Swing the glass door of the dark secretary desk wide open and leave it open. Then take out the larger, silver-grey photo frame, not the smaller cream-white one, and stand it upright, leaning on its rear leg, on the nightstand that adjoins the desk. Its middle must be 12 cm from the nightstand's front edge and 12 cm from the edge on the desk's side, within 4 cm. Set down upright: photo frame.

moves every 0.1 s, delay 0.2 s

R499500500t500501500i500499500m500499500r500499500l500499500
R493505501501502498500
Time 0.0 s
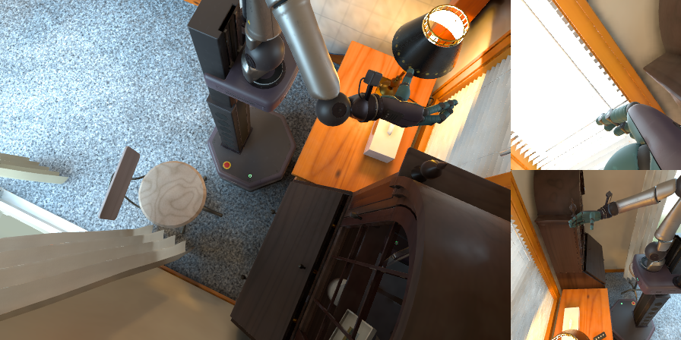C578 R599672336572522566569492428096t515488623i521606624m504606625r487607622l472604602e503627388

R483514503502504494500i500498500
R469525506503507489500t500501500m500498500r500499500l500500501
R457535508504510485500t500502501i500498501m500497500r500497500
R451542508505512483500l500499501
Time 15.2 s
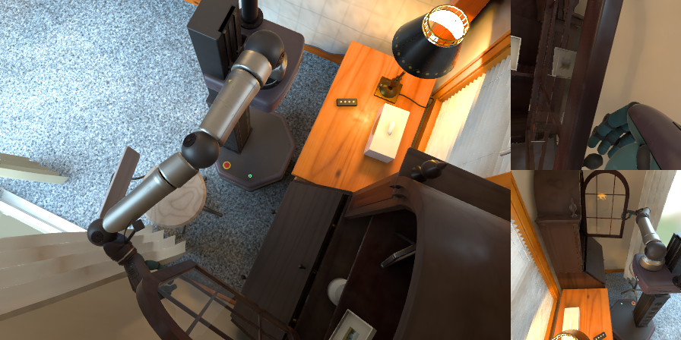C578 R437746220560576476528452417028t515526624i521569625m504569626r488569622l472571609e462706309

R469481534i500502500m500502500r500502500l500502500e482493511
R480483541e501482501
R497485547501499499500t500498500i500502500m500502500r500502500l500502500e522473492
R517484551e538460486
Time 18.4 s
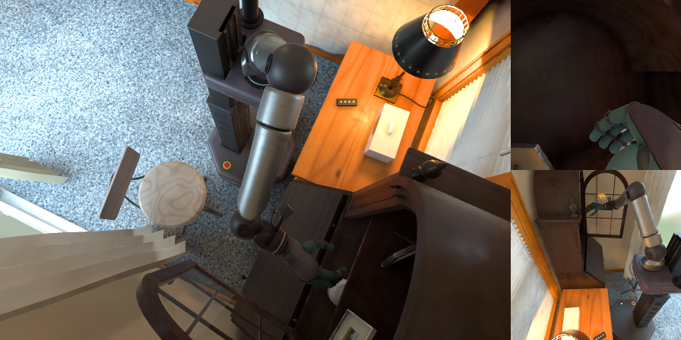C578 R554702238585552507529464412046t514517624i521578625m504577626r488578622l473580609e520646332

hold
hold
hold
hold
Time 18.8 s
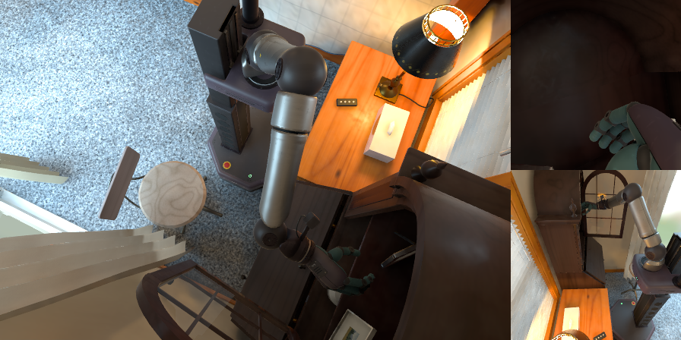C578 R564699236586550509530465411046t514517624i521578625m504577626r488578622l473580609e522647332

hold
hold
hold
R499499503
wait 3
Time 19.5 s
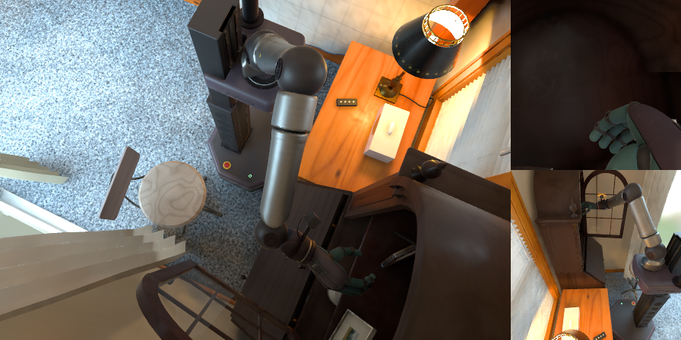C578 R564699236586550509530465411046t514517624i521578625m504577626r488578622l473580609e522646332

hold
R508501504
R518503505
R531506507
R538509507499501500500
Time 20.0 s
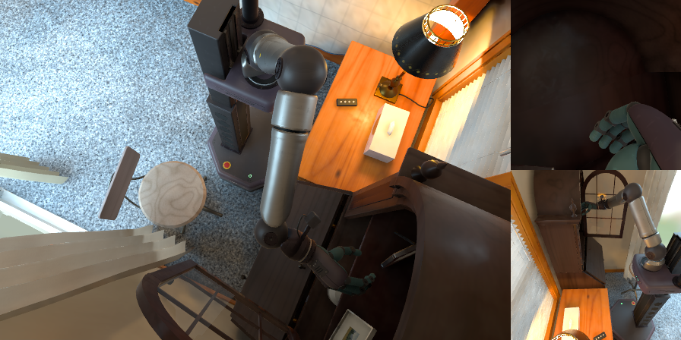C578 R566700237586550509530465411046t514517624i521578625m504577626r488578622l473580609e523646332

R542511508
R541514509
R538515509
R535516509
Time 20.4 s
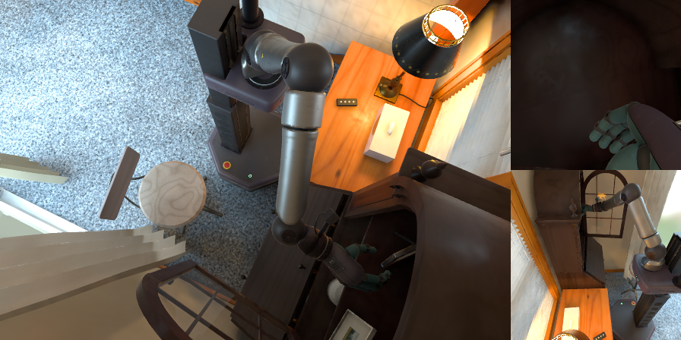C578 R578703238586550508529464411046t514517624i521578625m504577626r488578622l473580609e527646334

R530516509
R527516508t501501500i500499500m500499500r500499500l500499500
R525515508
R524514508t500502500
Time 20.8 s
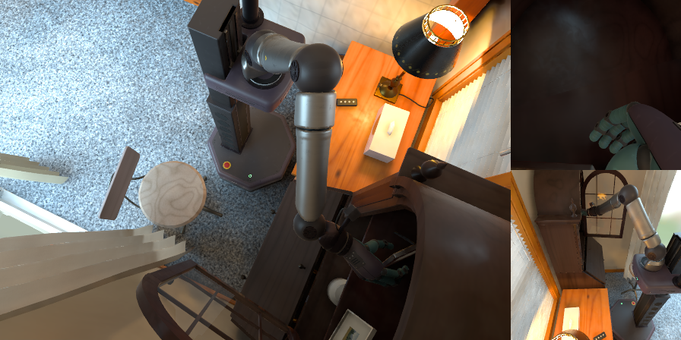C578 R590709241586550508529464411046t515517624i521577625m504577626r488578622l473580609e531648334

R524514508t500501500
R523514507t500501500i500499500m500499500l500499500
R521512507
R516510506t500505500i500495500m500494500r500495500l500496500
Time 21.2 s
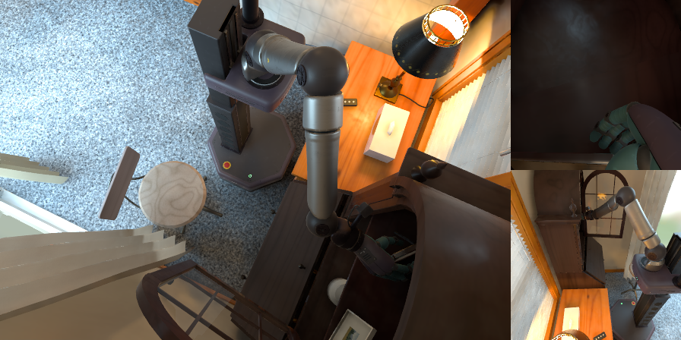C578 R597713243586550508529464411044t515518624i521577625m504577626r488577622l473579609e535650333

R510506505i500495500
R504503505i500495500m500494500r500495500l500496500
R499501505t500504500i500495500m500494500r500494500l500496500
R498500505t500504500i500495500m500494500r500495500l500496500
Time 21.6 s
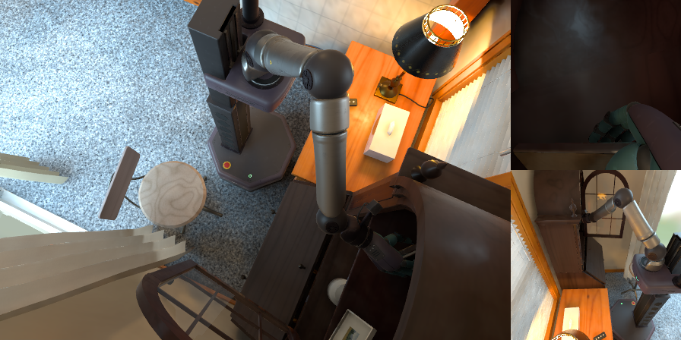C578 R603717244586550508529464411035t515522624i521572625m504571626r488573622l473575609e536651333

R497500505t500504500i500495500m500494500r500494500l500496500
R498500505t500505500i500495500m500494500r500494500l500496500
R498500504t500505500i500495500m500494500r500494500l500495500
Rt500505500i500495500m500494500r500494500l500495500
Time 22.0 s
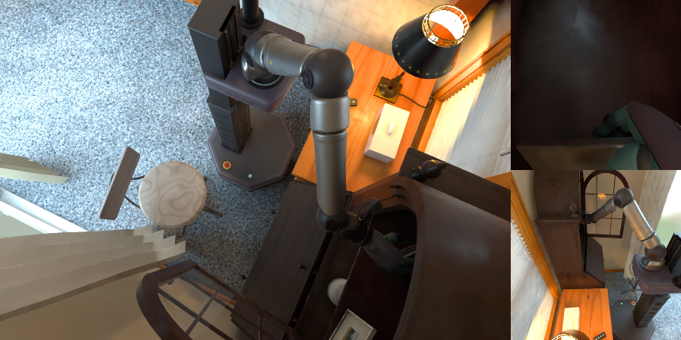C578 R603717246586550508529464411024t515526625i521566625m504564626r488566622l473571609e536650333

Rt500505500i500495500m500494500r500494500l500495500
Rt500505500i500494500m500494499r500494500l500494500
Rt500505500i500494500m500494499r500494500l500494500
Rt500505500i500494500m500499500r500494500l500494500
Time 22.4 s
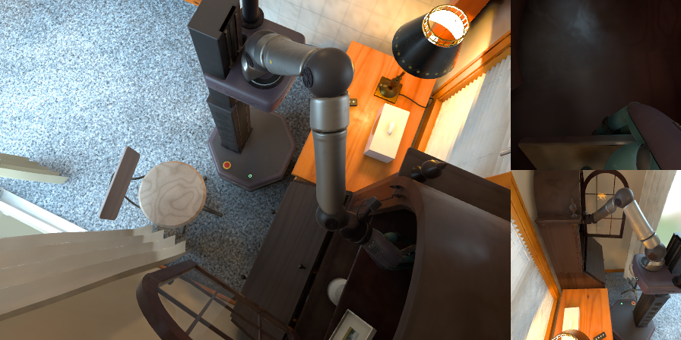C578 R602718246586550508529464411010t515533625i521559626m504556626r488558622l472564609e536650333

Rt500505500i500494500r500495500l500494500
Rt500502499i500498499m500499499r500495500l500491500
Rt501518493i499490495m500494497r500497498
Rt504533483i498482491m501490495r501495498
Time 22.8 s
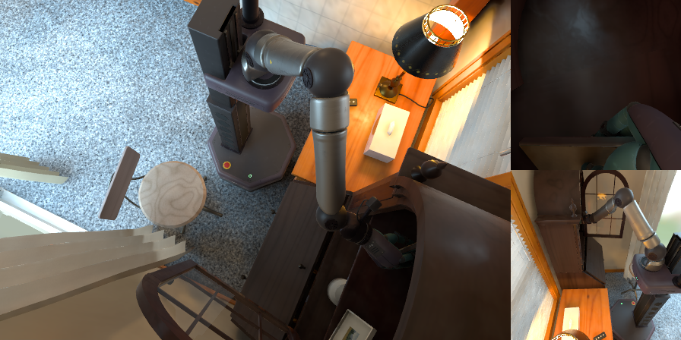C578 R602717246586550508529464411005t516535625i522556627m504555626r487552622l472556610e536650333

Rt505541476i498479489m501489494r501494497l501497499
Rt505539477i499480490r501495498
Rt505538478m500489494r501494497
R499497502
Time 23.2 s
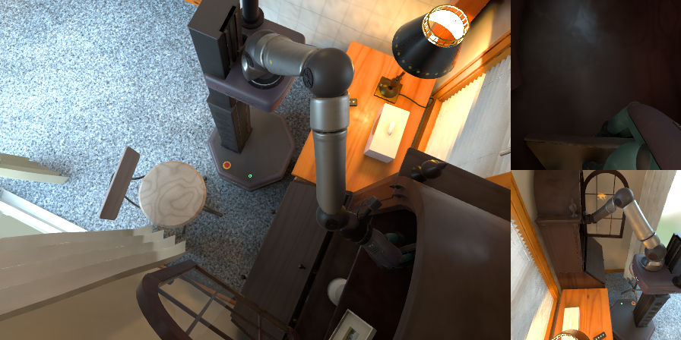C578 R602718246586550508529464411000t516538624i520554625m505553624r487551622l472551609e536650333

R499493502l500499500
R499488501i499479490r501495498
R499485501
R499484501t503538478i499478489m502491495r500498499
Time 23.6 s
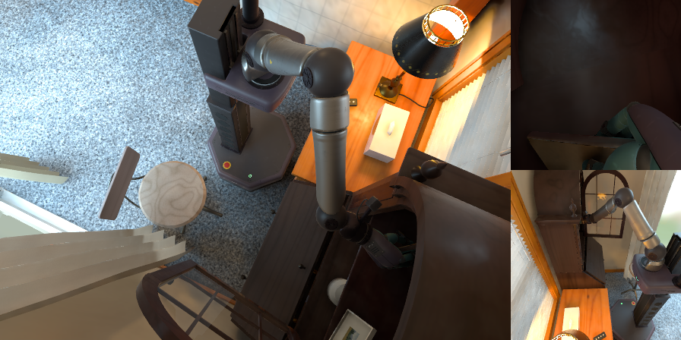C578 R602717246586550508529464411000t517538624i520554625m503551624r488549621l473550609e536650334

R499484502
R498485502
R498490501500500499500
R499495501
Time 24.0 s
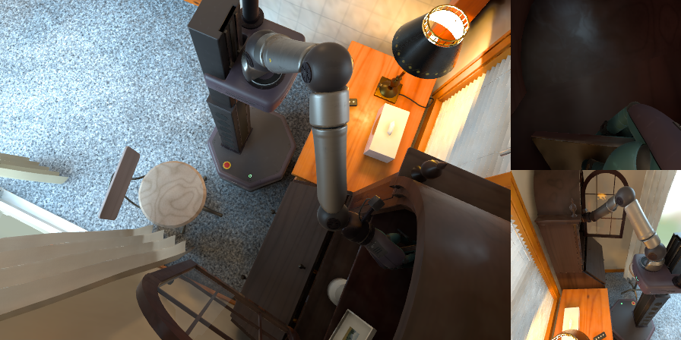C578 R602712246586550508529464411000t517538624i521554625m504551624r488549621l473549609e535648336

R499498501
hold
hold
R487498504e499498503
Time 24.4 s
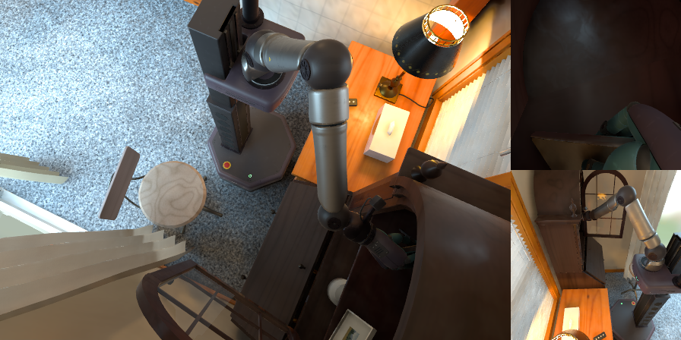C578 R602711246587549508529464411000t517538624i521554625m504551624r488549621l473549609e535647336

R473498507
R456499510
R445498513t501538478
R438499514500499500500
R436498515500498499500
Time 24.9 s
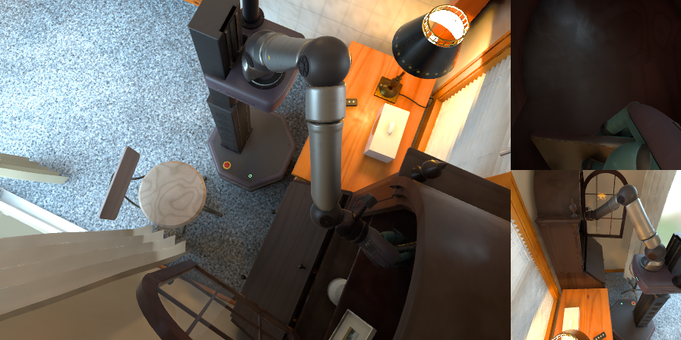C578 R593711248587549508529464411000t517538624i521554625m504551624r488549621l473549609e531645338

R436499516
R435499515
R435499516
R435499515499499500500
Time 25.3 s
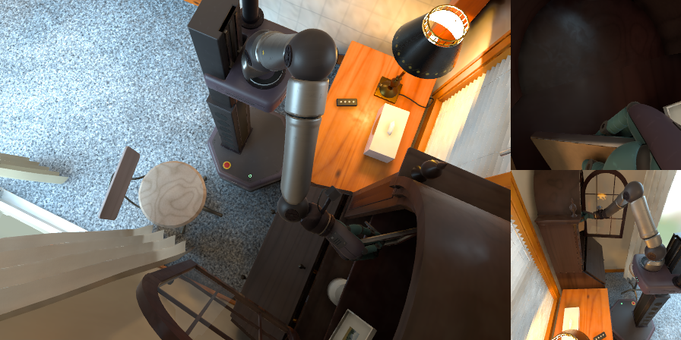C578 R573710252587549509529464412000t517538624i521554625m504552624r488549621l473549609e524642339

R437499516
R440501517500498500500
R449506521500498499500
R460513526500497499500e490503493
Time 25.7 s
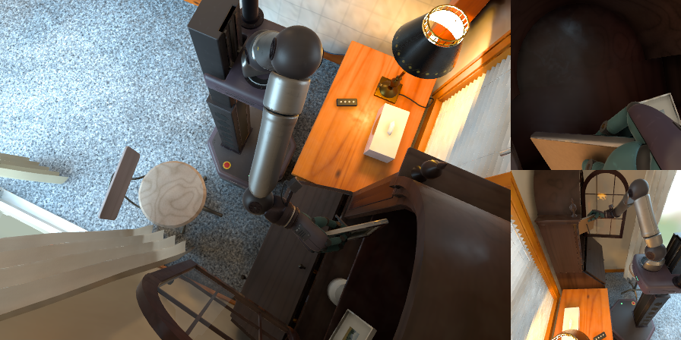C578 R549711258587549509530463412000t517538624i521554625m504552624r488549621l473549609e517641338

R476522532499497499500
R491529538499497499500
R505536544499496499500
R514541548499496499500
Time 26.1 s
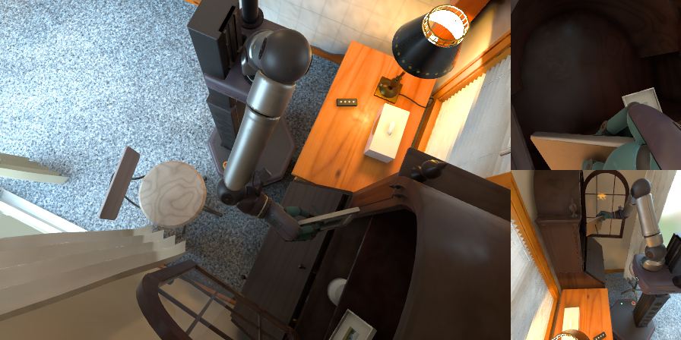C578 R539716265587549511532463413000t517538624i521554625m504552624r488549621l473549609e514642336

R519544550499495499500t500537478m501490495
R521545550499495499500
R521546550499495499500
R520546550499495499500
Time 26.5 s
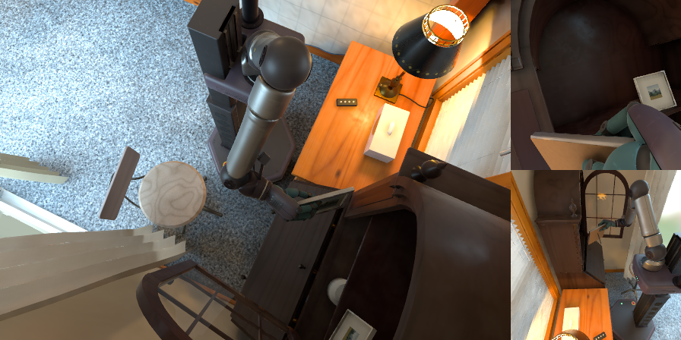C578 R543729281587548514535461415000t516538624i521554625m505552624r487549621l473549609e515645332

R520546551499496499500
R520545551499496499500
R520545551499496499500e513539466
R520545550499495499500
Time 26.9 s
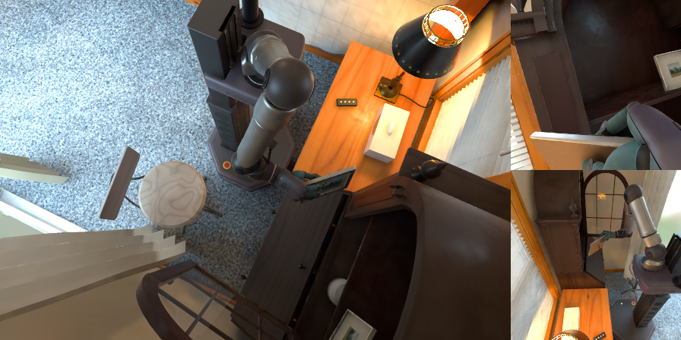C578 R550745297586547518539460417000t516538623i521554625m505552624r487549621l473549609e517653323

R520546550499495499500
R521546550499495499500e499554465
R520546550499496499500e497558466
R520545549499496498500
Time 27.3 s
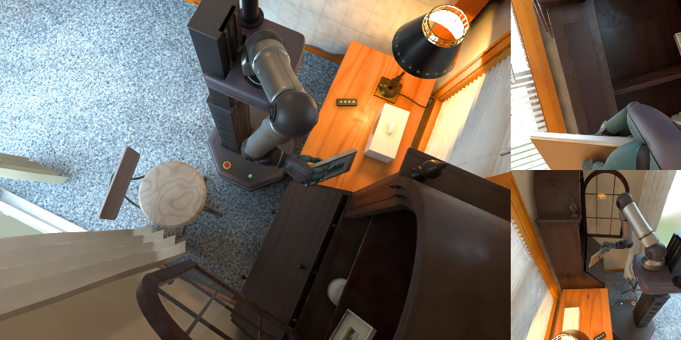C578 R558762316586547522543459420000t516538623i521554625m505552624r487549621l473549609e521669311

R520546545499496499500
R520547540499496499500
R519549533499496499500
R519550526499496499500
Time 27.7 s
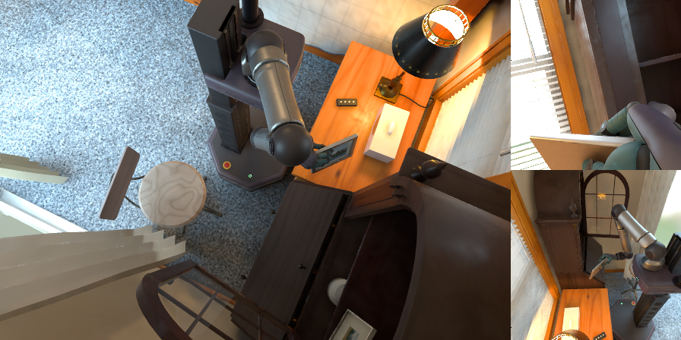C578 R564776329585546525546457422000t516538623i521554625m505552624r487549621l473549609e522691302

R518552517499496499500
R518553510
R517554504500497500500
R517553501500498500500t499537479r501498500
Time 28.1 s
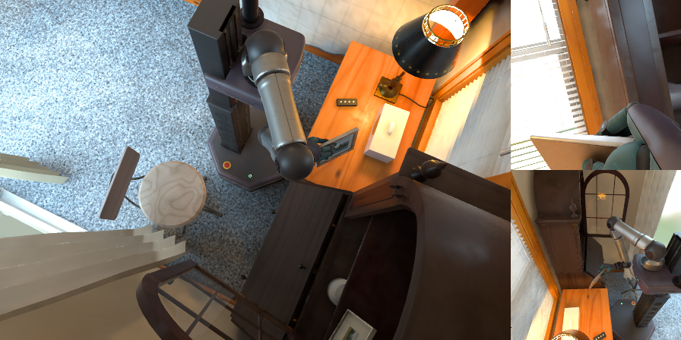C578 R571793337585545528549456425000t516538623i521554625m505552624r487549621l473549609e526712300

R514548499499498500500e509542506
R512539499
R507525499
hold
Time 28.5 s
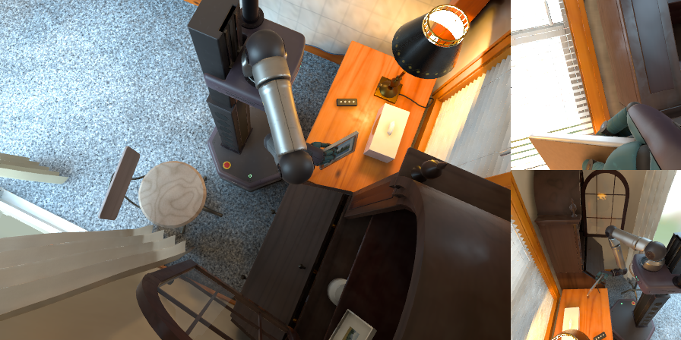C578 R577812337584545531551455426000t516538624i521554625m505552624r488550622l473549609e529726301

R500503500500500500500m500489494r500496498
hold
hold
hold
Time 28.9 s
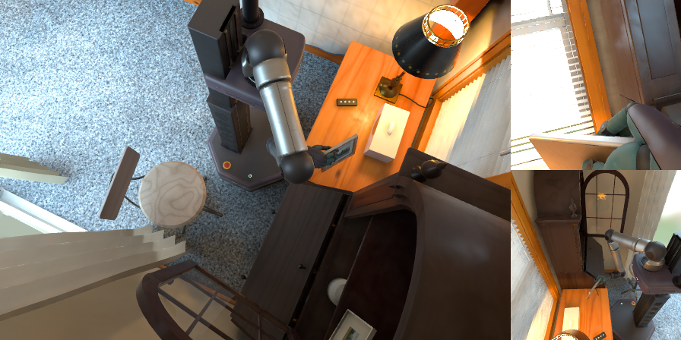C578 R578815337584545531551455426000t516538624i521554625m505552624r488550622l473549609e530729302

hold
R499499500
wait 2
R499501500
R500507500e501508500
R499516501e501517500
R499525501e500526500
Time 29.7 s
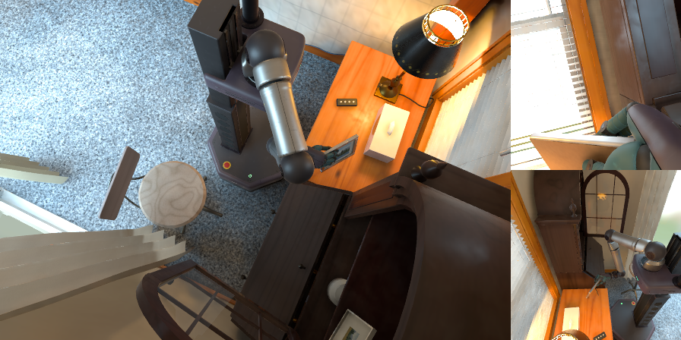C578 R578815337584545531551455426000t516538624i521554625m505552624r487549621l473549609e530730302

R499531501e499532501
R499529501e499530501
R499526501e500527500
R499524500e500525500
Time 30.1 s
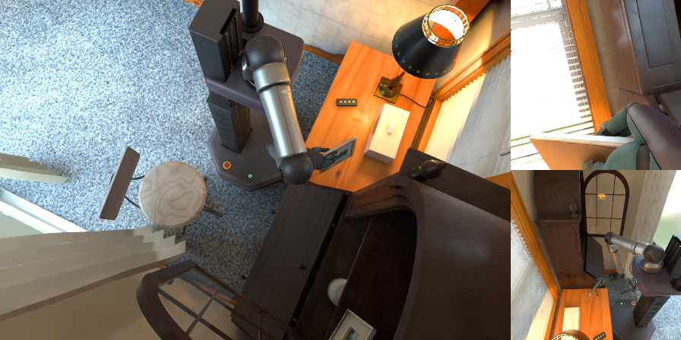C578 R578824337584545531551456426000t516538624i521554625m505552624r487549621l473549609e530739302

R499524500e500525500
R500520500e500522499
R500513501
hold
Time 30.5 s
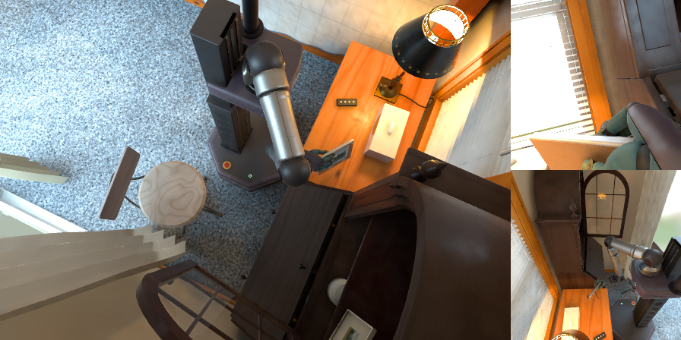C578 R578832337584545531551456426000t516538624i521554625m505552624r487549621l473549609e530747302

R499500501
hold
hold
R499508501
R499516501501501499500
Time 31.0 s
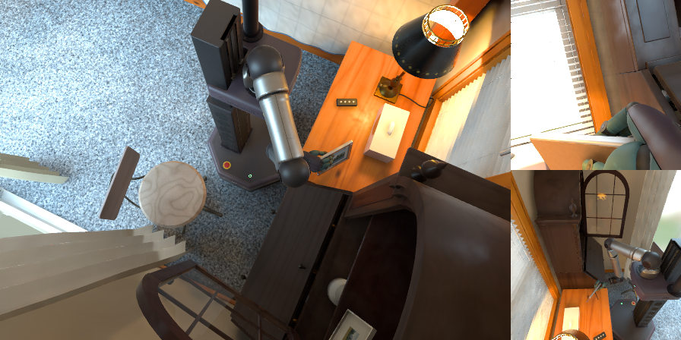C578 R578835337584545531551455426000t516538624i521554625m505552624r487549621l473549609e530749302

R498521501
R498521501501502499500
R498517501
R499513501
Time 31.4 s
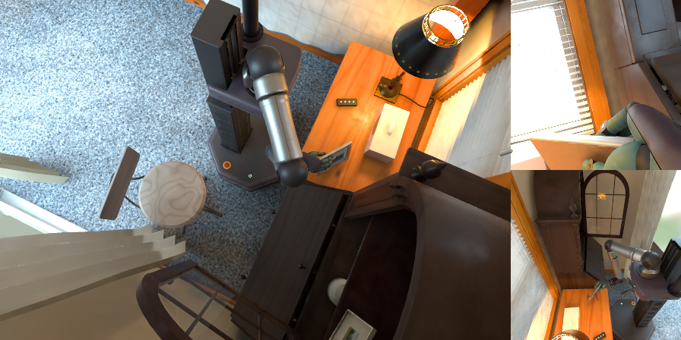C578 R578841337584544531550456425000t516538624i521554625m505552624r487549621l473549609e529754303

hold
R500504501
Rt498536479r501496498
R499501501
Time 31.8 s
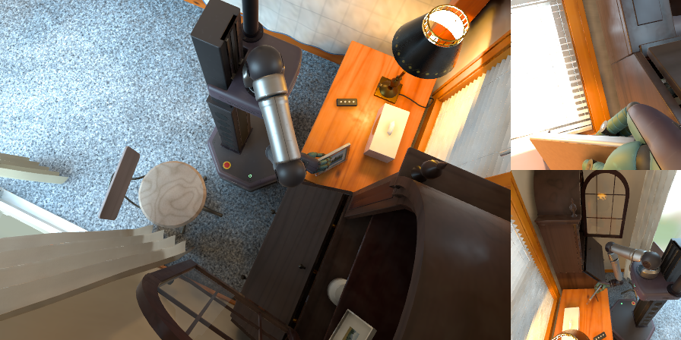C578 R578844337585544530549456425000t516538623i521554625m505552624r487549621l473549609e528758304

hold
hold
Rt498520492i499489495m500494497r500498499
Rt501500500i500499500m500499500r500499500
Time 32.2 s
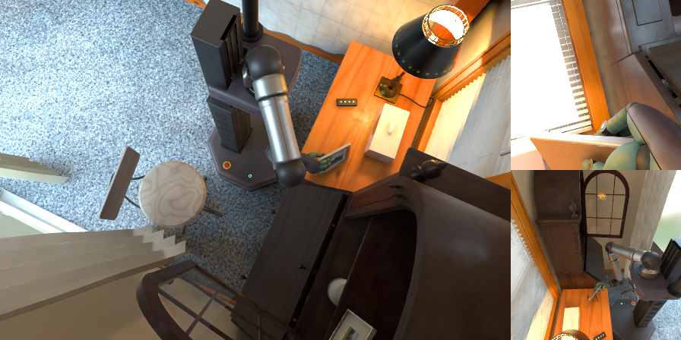C578 R578844337585544530549456425000t516538623i521554625m505552624r488550621l473549609e528758304

Rt500498500i500502500m500502500r500502500l500502500
Rt500496500i500504500m500504500r500505500l500505500
Rt499491500i500510500m500510500r499516500l499512500
Rt498478500i500521499m500525500r500523500l499523501
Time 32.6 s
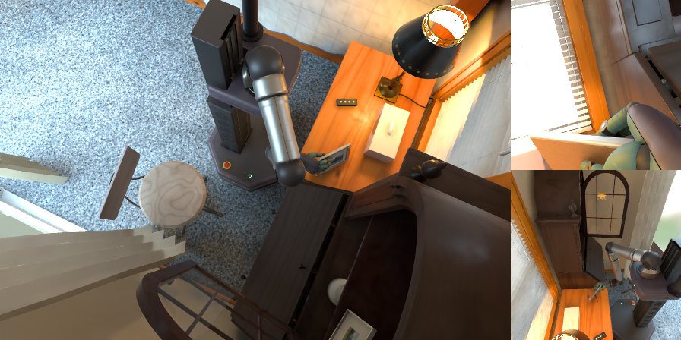C578 R578844337585544530549456425007t517535624i521558625m505556625r487553622l473552609e528758304

Rt499482500i500524498m499518500r501518500l500524501
Rt499488500i500515499m499514500r501511500l500518500
Ri500504500r500507500l501509499
Ri500497501
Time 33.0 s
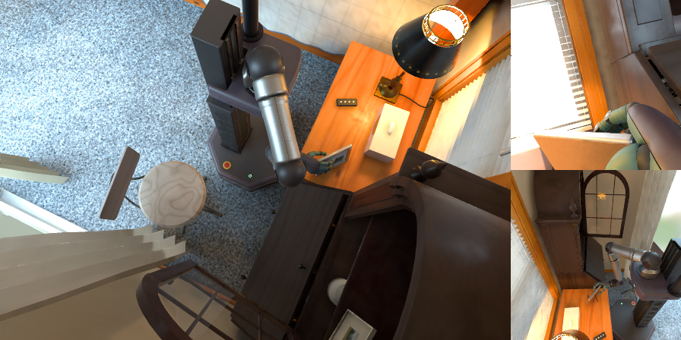C578 R578844337585544530549456425046t515517624i521580624m505576625r488573622l472576610e528758304

hold
Rl500501500
R498496501r500501500
R496488503i500501500l500501500
R492479504t500499500m500501500r500502500l500501500
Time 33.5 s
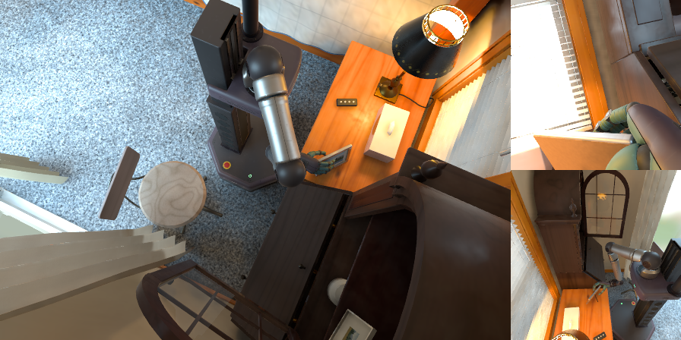C578 R578844337585544530549456425047t515516624i521578625m504578625r487578622l473580609e528758304

R489470506r500501500
R489471506e490479492
Re472486490
R496491503e454495490
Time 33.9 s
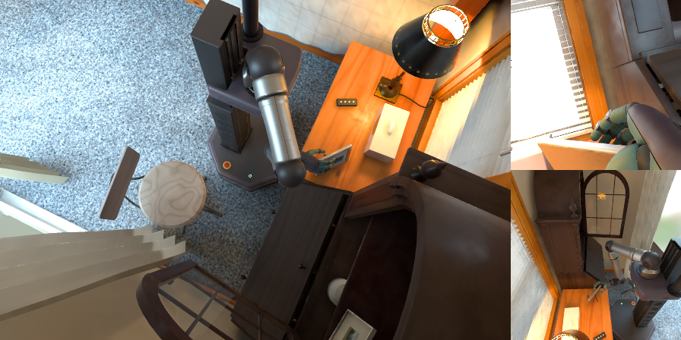C578 R575837338585544530549456425049t515515624i521578625m504578625r487579622l473581609e527752302

Re443500492
Re437504496
Re436506500
Re436508504
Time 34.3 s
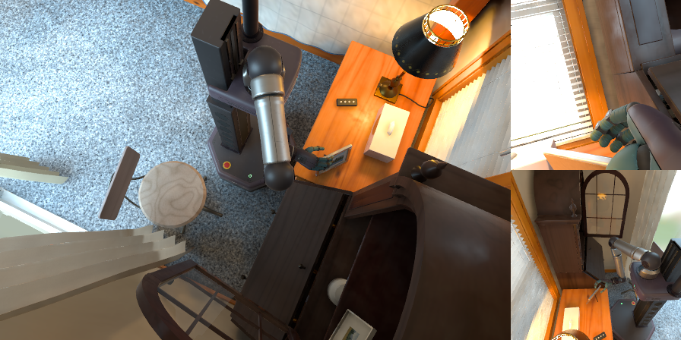C578 R574834339585544530549456425049t515515624i521578625m504579625r487579622l473581609e510751299

Re437510509
Re438512513
Re440513517
Re441516522
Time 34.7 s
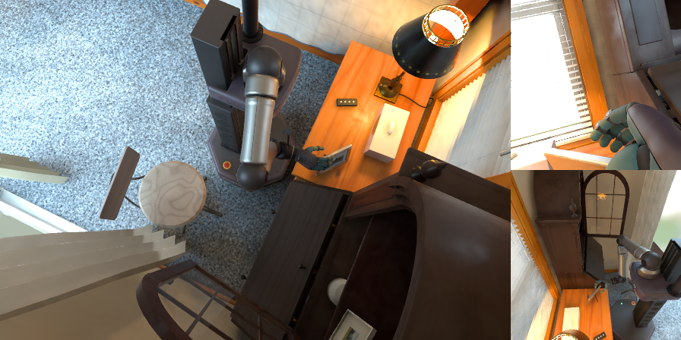C578 R574834339585544530549456425049t515515624i521578625m504579625r487579622l473581609e489754301

Re443517526
R499496500t500493500i500507500m500507500r500507500l500507500e447514527
R496483503t500481500i500519500m500519500r500518500l500514497e459500520
R493468506t500475499i500526499m500526500r500526500l500520494e470482510
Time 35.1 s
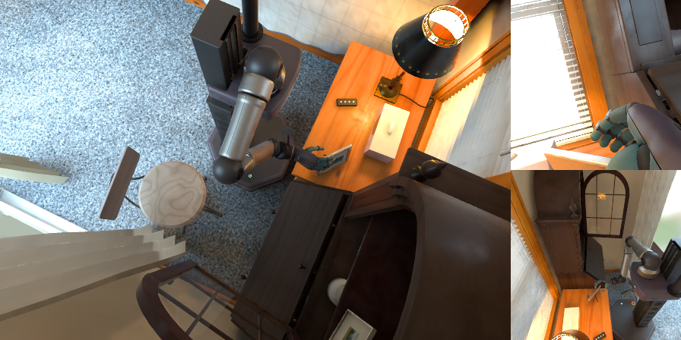C578 R574834339585544530549456425049t515515624i521579625m504579625r487579622l473581609e471760309

R492454508t500480499m500521500e477467503
R493446510e476462504
R494439511t500496499l500504498e474458507
R496438511e476457508
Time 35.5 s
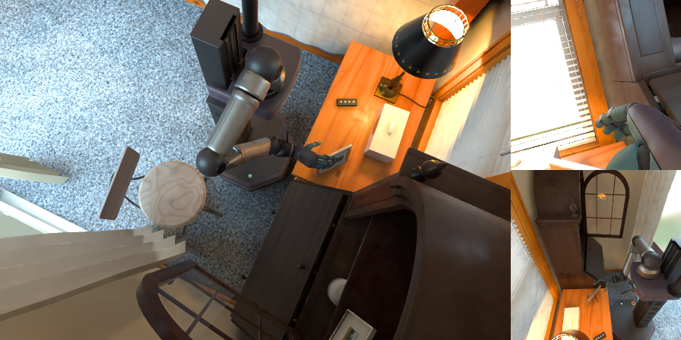C578 R572824341585544530549456425096t515490623i521605624m504605625r487605622l472602604e461752312

R497443510
R498454509
R499471506
hold
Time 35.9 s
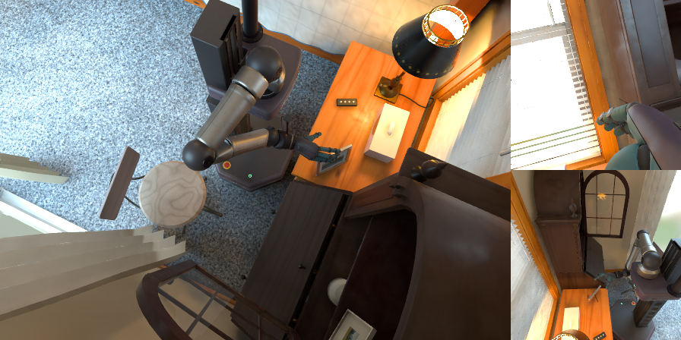C578 R570803344585544530549456425096t515488623i521606624m504606625r487606622l472605602e454739314

R500495501
hold
hold
hold
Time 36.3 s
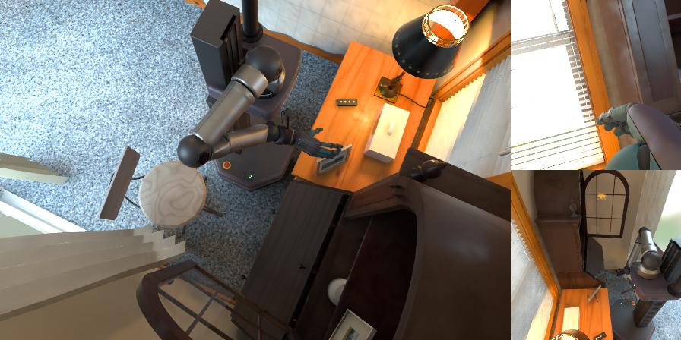C578 R570799345585544530549456425096t515488623i521606624m504606625r487606622l472605602e454736315

hold
hold
R501501500
hold
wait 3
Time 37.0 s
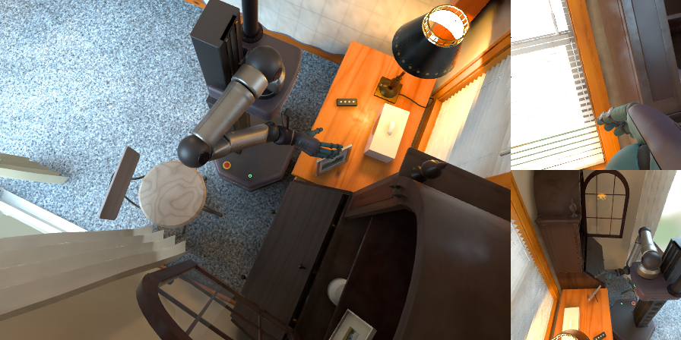C578 R570799345585544530549456425096t515488623i521606624m504606625r487606622l472605602e454736315

hold
hold
hold
hold
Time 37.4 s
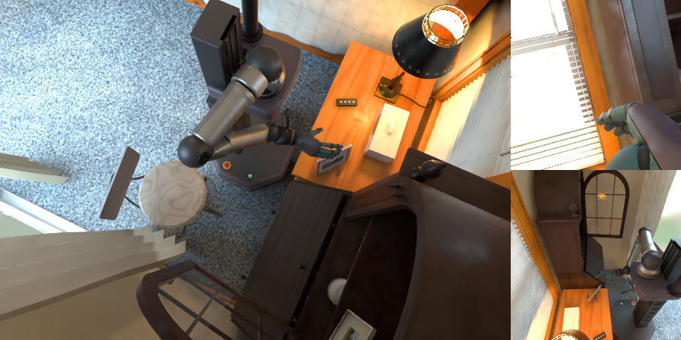C578 R570799345585544530549456425096t515488623i521606624m504606625r487606622l472605602e454736314

hold
hold
